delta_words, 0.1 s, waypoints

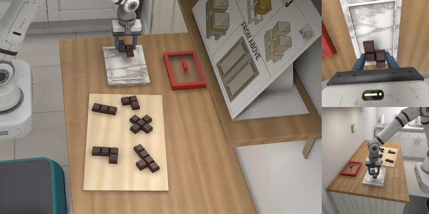R -33 1373 1601, -1 100 -1, -99 -1 -16, 58. Base. Camera 2303, 6 73 68, 100 -8 0

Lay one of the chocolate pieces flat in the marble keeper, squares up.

R down 9 away 3 tipaway 0 close 5 B500500500
